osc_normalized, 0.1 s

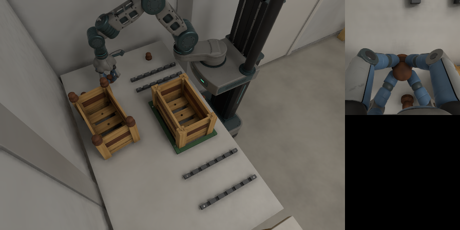R 620 -128 65, 1 0 -100, 71 71 0, 23, tips 0 -21 157, 20 0 157, 0 21 157, -22 0 156. Base. Camera 683 710 979, -24 -45 -86, -89 46 1

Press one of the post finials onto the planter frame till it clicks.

[0.000, 0.000, 0.168, 0.000, 0.000, 0.000, 0.90, 0.000, 0.000, -0.006, -0.007, 0.000, -0.006, 0.000, -0.006, -0.006, 0.008, 0.000, -0.008, 0.000, 0.000, 0.000]
